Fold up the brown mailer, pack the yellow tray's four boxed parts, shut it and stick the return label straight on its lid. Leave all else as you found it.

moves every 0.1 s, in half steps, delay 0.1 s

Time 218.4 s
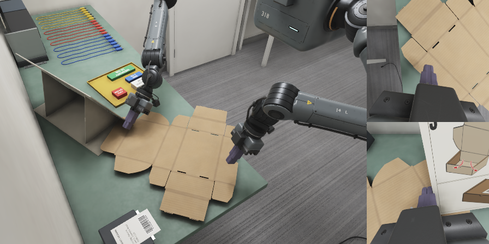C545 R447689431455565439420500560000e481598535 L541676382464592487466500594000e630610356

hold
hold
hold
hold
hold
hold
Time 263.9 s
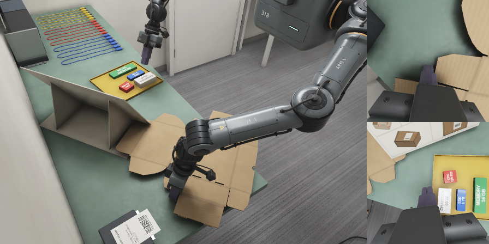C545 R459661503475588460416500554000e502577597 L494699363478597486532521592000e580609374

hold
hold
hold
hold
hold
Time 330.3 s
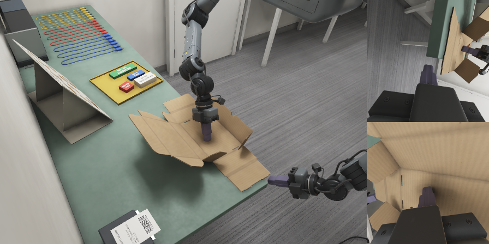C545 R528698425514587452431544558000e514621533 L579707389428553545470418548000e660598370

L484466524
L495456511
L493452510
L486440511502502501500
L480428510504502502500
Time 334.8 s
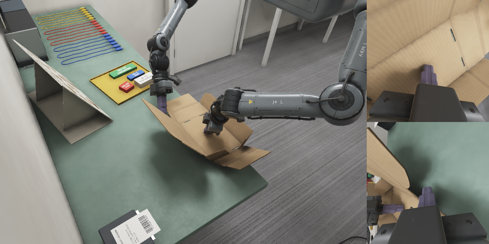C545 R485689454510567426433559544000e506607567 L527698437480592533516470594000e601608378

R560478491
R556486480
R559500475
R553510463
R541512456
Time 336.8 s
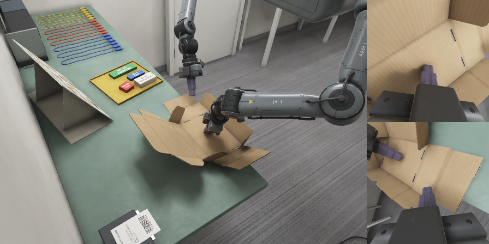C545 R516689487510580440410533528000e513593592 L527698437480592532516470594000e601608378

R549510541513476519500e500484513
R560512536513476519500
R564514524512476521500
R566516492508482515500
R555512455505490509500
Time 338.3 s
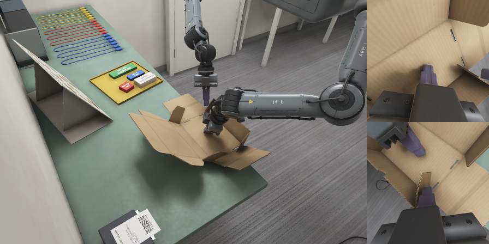C545 R531687461507587451401513510000e511610571 L527698437480592532516470594000e601608378

R501492494
R465498536
R439504548
R431506538
R426506524
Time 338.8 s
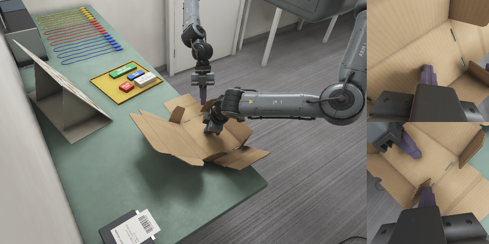C545 R521687468507587451401513510000e509605575 L527698437480592532516470594000e601608378

R429506515
R456504508
R485500504
hold
hold
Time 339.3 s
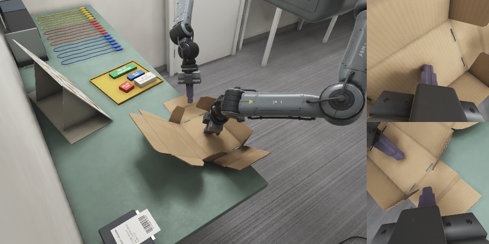C545 R511687470507587451401514510000e507603576 L527698437480592532516470594000e601608378

R499504521496510489500
R496506545490520480500
R492506558490524475500
R492504554488524474500
R493504552487524476500
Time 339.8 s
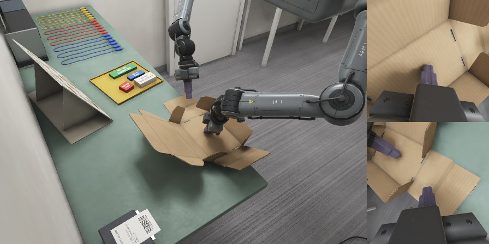C545 R509688480513581443409532525000e510597586 L527698437480592532516470594000e601608378

R494504555487526476500
R492504554490524475500
R492504554490524475500
R493504552488524474500
R493508552488524474500
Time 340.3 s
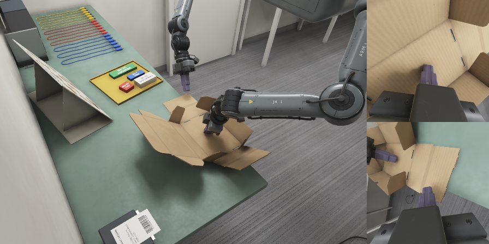C545 R507690497517570430429558541000e515589596 L527698437480592532516470594000e601608378

R491512547487524476500
R493522541490524475500
R495534533490524475500
R498546523487524476500e518534491
R503562512487526476500e521552479
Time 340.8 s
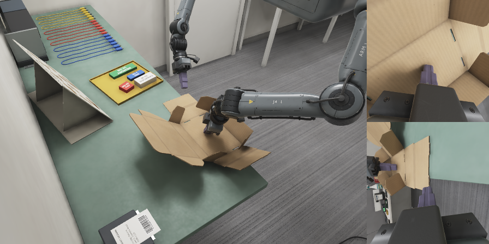C545 R505699506514558419456577547000e519592598 L527698437480592532516470594000e601608378

R506568496491524478500e525564470
R517550459494514484500
R526522428498506495500
R521490442500502500500
R514466476
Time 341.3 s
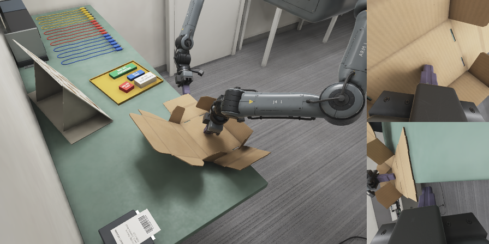C545 R510706495512553416468582547000e524605591 L527698437480592533516470594000e601608378

R505456494
R505452489498500499500
R501438480497500496500
R499426475
R498426468504496500500
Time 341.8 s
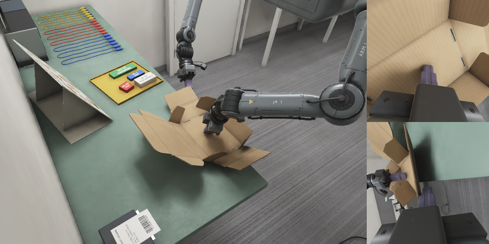C545 R511691491512552416470583547000e522596597 L527698437480592532516470594000e601608378

R504432460510494503500
R511438450513492504500
R518446444516492503500
R522456440519492502500
R529464436519490502500
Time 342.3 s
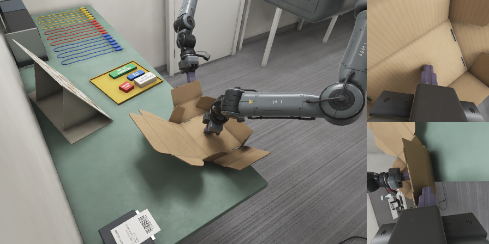C545 R515675477516564425464574556000e516594594 L527698437480592532516470594000e601608378

R534474434519490502500e472536447
R537478442517490502500
R520456485509484500500
R503432530502476501500
R493430523500470504500
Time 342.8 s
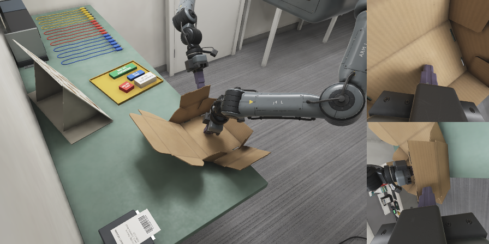C545 R521661471526573437451566557000e509595587 L527698437480592532516470594000e601608378

R497444488498466508540
R493468468497464510540
R487488472500466513540
R483500476499466515540
R477510482500468518540
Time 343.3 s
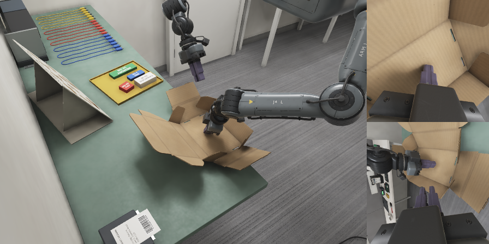C545 R517656464536576446428560536031e501595576 L527698437480592533516470594000e601608378

R477514487500468518540
R477514487500468518540
R476514486500470518540
R475514488499470520527
R475514488501468521500
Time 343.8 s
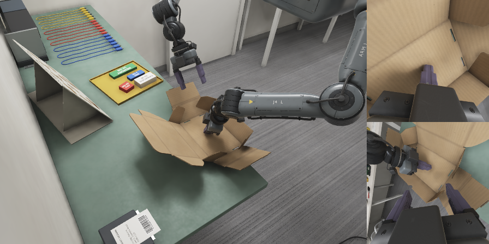C545 R511659460537582455413547514093e496596564 L527698437480592533516470594000e601608378

R476514486502468519500
R476514486500470518500
R475514488499470520500
R473514487499470520500
R475516488502468519500
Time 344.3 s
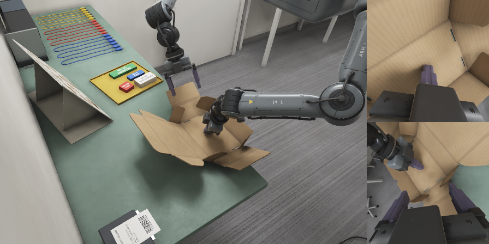C545 R504664456532589467406528483094e492595552 L527698437480592533516470594000e601608378

R477518489502468519500
R480522490499470520500
R486528493499470520500
R489536495500470518500
R495540496500470518500
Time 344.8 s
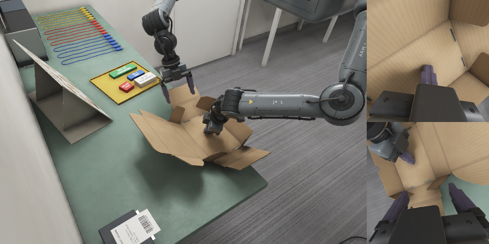C545 R500670454526593475410513458094e490594543 L527698437480592533516470594000e601608378

R499542497500472518500e499500479
R500526500501482512500
R500508500500494504500
hold
hold
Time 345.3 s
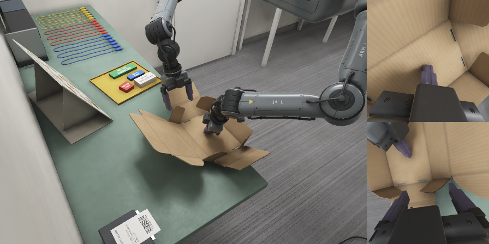C545 R500676453521595478416506445094e490594540 L527698437480592532516470594000e601608378

R498514499508500488500
R499526497512500479500
R517516510
R537502529500500500500
R544498537497502507500
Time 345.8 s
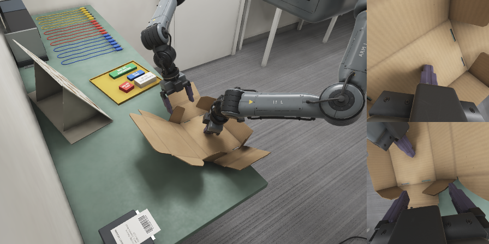C545 R503679456528594483417515446094e491596538 L527698437480592533516470594000e601608378

R545498535496500509500
R548500534499500502500
R546504533502500496494
R528510520497500505500
R510514507490500515480
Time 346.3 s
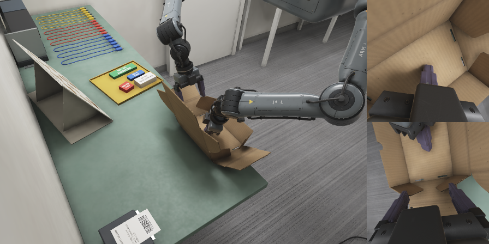C545 R514680464522595479416507446084e493598549 L527698437480592532516470594000e601608378

R501512498491500514500
R502508492497500507486
R509508482498500504500
R513506473498500504503
R517508468
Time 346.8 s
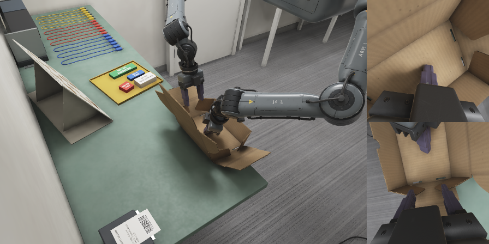C545 R515680461516596475416500446061e494599550 L527698437480592532516470594000e601608378

R519510469 L504512497
R510512483 L504488497
L506460496499498502500
R500512500 L522432491506494505500
L538418481513490511500
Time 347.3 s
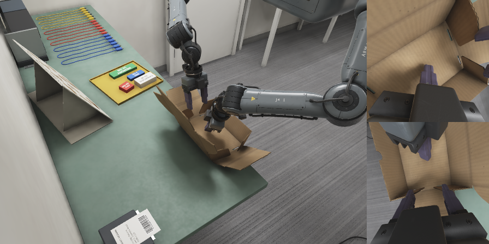C545 R517680457515595475416499445064e494601546 L531688436476591534513468594000e606606374

L551418471517488510500
L553422468518488509540e594456448
L556434454517488506540e591448453
L558450439514488502540e592446460
L559466428512490499540
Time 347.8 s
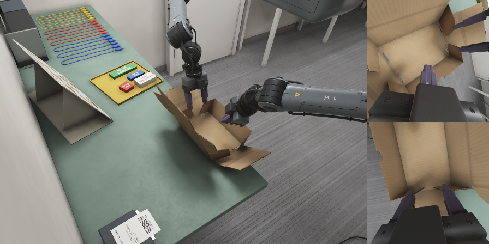C545 R518680456515595474416499445064e494601546 L544671425467584542506457590000e631594361

L558476421511490496540
L557480419512490494529
L556482420512490494500
L555486418512490494500
L551492416512488494500
